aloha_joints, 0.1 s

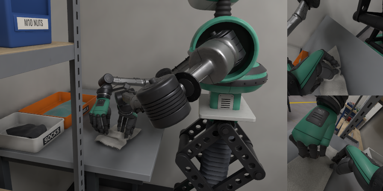R joints 45 7 -50 73 68 -76 -46, 439 94 31, -14 2 -99, -1 100 2, 0, tips 19 36 125, 22 53 127, 6 49 126, -13 47 121, -27 49 109. L joints 57 62 -85 122 74 -42 -37, 340 96 27, 14 3 -99, 0 100 3, 2, tips 12 -36 124, 22 -53 126, 9 -54 128, -13 -49 122, -28 -49 109. Torso joints 308. Base. Camera 106 942 470, 20 -94 -29, -97 -22 5
[0.995, 1.079, -1.477, 2.134, 1.294, -0.740, -0.640, 0.02, 0.012, -0.036, 0.124, 0.022, -0.053, 0.126, 0.009, -0.054, 0.128, -0.013, -0.049, 0.122, -0.028, -0.049, 0.109, 0.789, 0.115, -0.877, 1.270, 1.179, -1.318, -0.797, 0.00, 0.019, 0.036, 0.125, 0.022, 0.053, 0.127, 0.006, 0.049, 0.126, -0.013, 0.047, 0.121, -0.027, 0.049, 0.109, 0.308, 0.000, 0.000, 0.000]

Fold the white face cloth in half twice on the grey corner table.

[0.983, 1.086, -1.479, 2.119, 1.320, -0.714, -0.676, 0.00, 0.020, -0.075, 0.105, 0.019, -0.032, 0.116, 0.005, -0.038, 0.120, -0.011, -0.043, 0.119, -0.028, -0.050, 0.109, 0.793, 0.107, -0.890, 1.252, 1.159, -1.315, -0.795, 0.00, 0.021, 0.075, 0.104, 0.018, 0.028, 0.115, 0.005, 0.037, 0.119, -0.013, 0.047, 0.121, -0.027, 0.049, 0.109, 0.308, 0.000, 0.000, 0.000]
